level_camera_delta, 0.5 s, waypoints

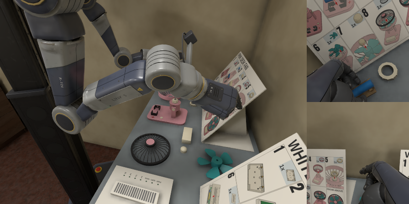R 176 252 383, 25 74 62, 92 0 -38, 72, tips 15 -12 123, 15 106 124, 6 44 75, -10 40 66, -21 39 60. L 224 470 812, -3 99 -10, -96 0 29, 15, tips 15 -25 124, 15 -68 125, 6 -44 75, -10 -40 66, -21 -39 60. Base. Camera 490, -2 54 84, 100 3 0

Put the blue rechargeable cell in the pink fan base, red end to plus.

R500500500500500500499t500500500i500500500m500500500r500500500l500500501 L500500500500500500491t500495500i500509500m500500500r500500499l500500500 B500500500
